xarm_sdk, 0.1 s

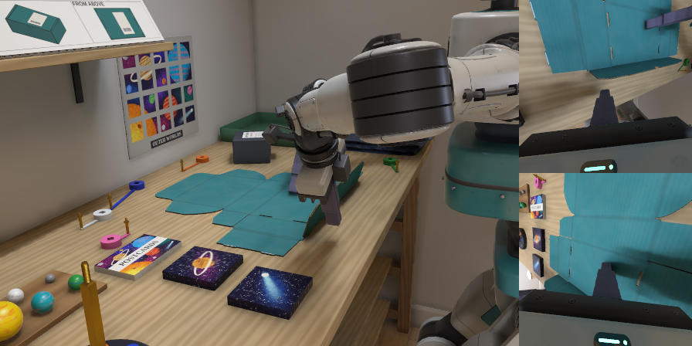R 483 -49 816, 2 58 -81, 1 -81 -58, 0. L 316 170 853, 0 -50 -87, 0 -87 50, 0. Base. Camera 65 983 1216, 42 -85 -31, -90 -43 -4
right.set_servo_cartesian([482.6, -48.8, 816.0, -144.2, -1.3, -0.5])
right.set_gripper_position(0)
left.set_servo_cartesian([316.1, 170.0, 852.7, 150.0, -0.2, 0.0])
left.set_gripper_position(0)
base.move(0.0, 0.0, 0.0)

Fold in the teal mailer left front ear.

right.set_servo_cartesian([478.7, -45.4, 798.2, -145.0, -0.5, 0.0])
right.set_gripper_position(3)
left.set_servo_cartesian([335.2, 168.7, 851.7, 150.0, -0.2, -0.5])
left.set_gripper_position(3)
